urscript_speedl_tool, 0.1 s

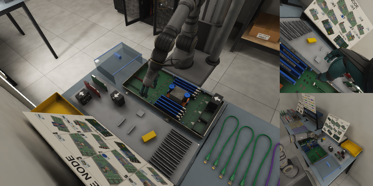R 16 577 419, 1 100 1, -66 1 -75, 51, tips 13 8 105, 18 71 105, 3 71 105. Base. Camera 684, -4 81 58, 100 5 0

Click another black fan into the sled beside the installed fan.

speedl(in_tool([-0.208, 0.158, 0.002, -0.04, 0.01, 0.04]), a=5)
rq_move(90)
set_thumb([0.000, 0.000, 0.000])
set_index([0.000, 0.000, 0.000])
set_middle([0.000, 0.000, 0.000])
set_base([0.000, 0.000, 0.00])
